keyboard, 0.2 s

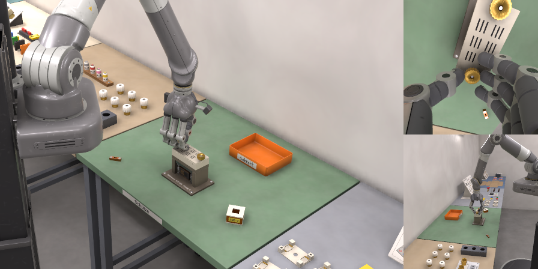R -25 993 1597, 0 100 0, -51 0 -86, 23, tips 0 -22 176, 30 19 178, 0 24 178, -30 19 178. Base. Camera 1123, 2 52 85, 100 -4 0

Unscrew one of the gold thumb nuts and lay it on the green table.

> x16 thumb 0 0 -2 index 0 2 -1 middle 0 -6 -1 ring 0 1 -1
